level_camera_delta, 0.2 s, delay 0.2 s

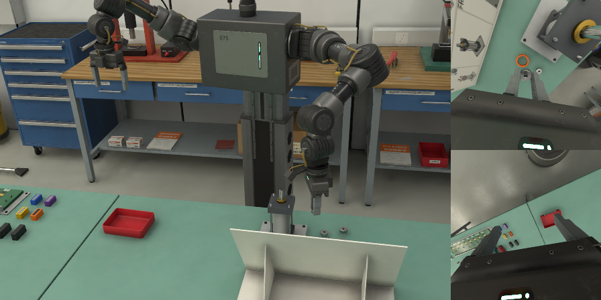R -438 590 1656, 0 100 0, 90 0 -43, 110. L 217 861 1227, 0 100 1, -6 -1 100, 23. Camera 1018, -3 47 88, 100 6 0

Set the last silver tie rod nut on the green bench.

R500500500 L560553480499595500477
